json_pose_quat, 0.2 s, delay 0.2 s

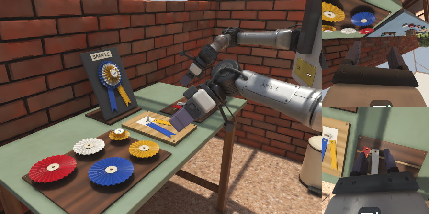R 568 -153 139, 61 -1 -79, -2 -100 0, 43. L 521 444 206, 71 29 -64, -9 94 32, 70. Base. Camera 447 1011 488, 19 -90 -39, -98 -20 -1
{"right": {"position": [0.568, -0.153, 0.139], "rotation": [0.004, 0.946, -0.009, 0.324], "gripper": 0.043}, "left": {"position": [0.521, 0.444, 0.206], "rotation": [0.389, 0.024, 0.905, 0.169], "gripper": 0.070}, "base": [0.000, 0.000, 0.000]}

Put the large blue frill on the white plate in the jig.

{"right": {"position": [0.568, -0.152, 0.139]}, "left": {"position": [0.569, 0.439, 0.185], "rotation": [0.393, 0.238, 0.838, 0.294]}}
